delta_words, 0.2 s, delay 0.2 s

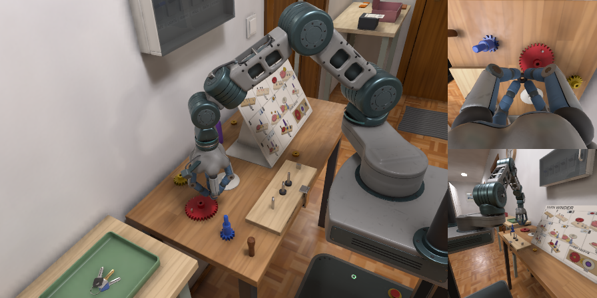R -78 650 681, -1 100 0, -24 0 97, 18, tips 0 -18 157, 18 0 157, 0 19 157, -19 0 157. Base. Camera 1500, -4 60 80, 100 7 0

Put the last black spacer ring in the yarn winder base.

R right 103 up 14 near 10 tipright 1 close 2t500500499i499500500m500499499r501500500 B500500500
